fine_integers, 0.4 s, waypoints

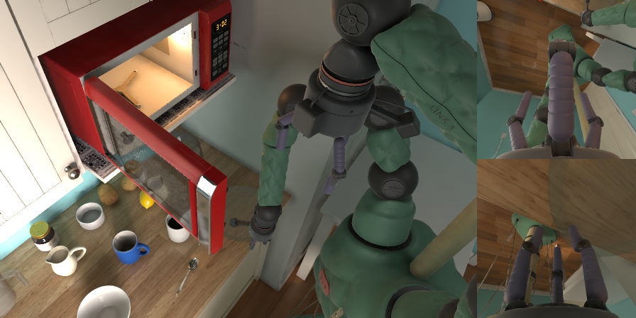R 314 -279 19, 2 -10 -99, 26 -96 10, 46. L 343 -30 769, 0 0 -100, 0 -100 0, 102. Camera 536 302 1190, -14 -63 -77, -99 14 6
31410,-27941,1924,30131,3960,161,4649,34260,-2999,76917,-31389,-8,38,10199

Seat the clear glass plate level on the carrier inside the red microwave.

30107,-22641,782,26969,3519,730,4612,34242,-2942,76955,-31405,-6,21,10200
